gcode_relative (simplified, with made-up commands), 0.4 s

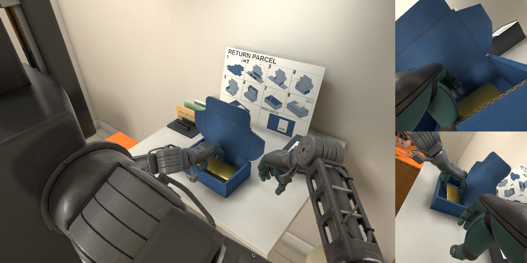R 473 -205 938, 3 6 -100, 38 92 6, 41, tips 15 19 124, 21 75 126, 4 75 126, -13 75 122. L 508 30 855, 43 -2 -90, -90 4 -43, 48, tips 15 -12 123, 21 -75 126, 4 -75 125, -13 -76 122. Base. Camera -43 -448 1525, 58 57 -58, 66 -74 -8

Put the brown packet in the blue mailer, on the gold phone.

T1 G91 G1 X0.0 Y0.0 Z0.0 A0.0 B0.0 C0.0 S41.6
T2 G91 G1 X-1.0 Y25.5 Z43.5 A0.1 B2.2 C-0.2 S39.5
T2 M100 (thumb) -0.2 -7.1 1.0
T2 M100 (index) 0.0 2.3 0.0
T2 M100 (middle) 0.0 1.4 0.1
T2 M100 (ring) 0.0 2.3 0.0
